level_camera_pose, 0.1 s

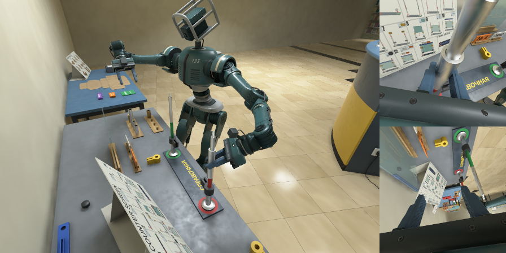R -323 321 988, 34 71 -61, 88 -2 47, 66. L 73 470 520, -82 57 3, 4 0 100, 24. Base. Camera 721, 0 52 85, 100 0 0
R419580497534571439588498547066 L518617380418557503504500600024 B500500500

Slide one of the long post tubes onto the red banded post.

L518627380418558504504499600000
